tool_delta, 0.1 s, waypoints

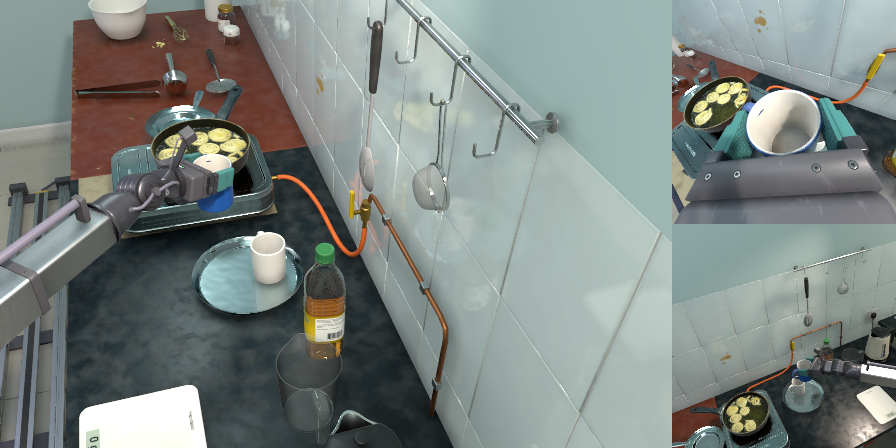R -235 761 1079, 54 28 79, 83 0 -56, 78. Base. Camera 1084, 1 64 77, 100 -2 0

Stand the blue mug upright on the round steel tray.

R471500509500504501490 B500500500
